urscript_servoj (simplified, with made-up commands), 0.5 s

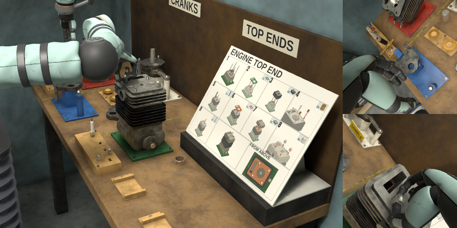R joints 93 45 -75 102 84 -86 96, 544 -38 992, -1 0 -100, 98 21 -1, 4, tips 14 27 90, 17 49 91, 6 38 53. L joints 119 73 -104 112 -107 104 -67, 455 230 1047, -1 -42 -91, 0 -91 42, 32, tips 13 -16 105, 20 -61 105, 5 -62 105. Torso joints 238. Base. Camera 96 -1165 1477, 42 79 -44, 89 -46 2
right: servoj([1.6158, 0.7909, -1.3087, 1.7873, 1.4635, -1.5033, 1.6685])
right: rq_move(243)
right: set_thumb([0.014, 0.027, 0.090])
right: set_index([0.017, 0.049, 0.091])
right: set_middle([0.006, 0.038, 0.053])
left: servoj([2.0834, 1.2824, -1.8080, 1.9502, -1.8617, 1.8208, -1.1708])
left: rq_move(152)
left: set_thumb([0.013, -0.016, 0.105])
left: set_index([0.020, -0.061, 0.105])
left: set_middle([0.005, -0.062, 0.105])
set_torso([0.238])
set_base([0.000, 0.000, 0.0000])

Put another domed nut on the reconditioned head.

right: servoj([1.8722, 0.5547, -1.5746, 1.5751, 1.9036, -2.0161, 2.7719])
right: rq_move(255)
right: set_thumb([0.015, 0.029, 0.089])
right: set_index([0.017, 0.047, 0.090])
left: servoj([2.0834, 1.2803, -1.8077, 1.9488, -1.8614, 1.8210, -1.1703])
left: set_thumb([0.012, -0.016, 0.105])
left: set_index([0.020, -0.061, 0.106])
set_base([0.000, 0.000, 0.0002])
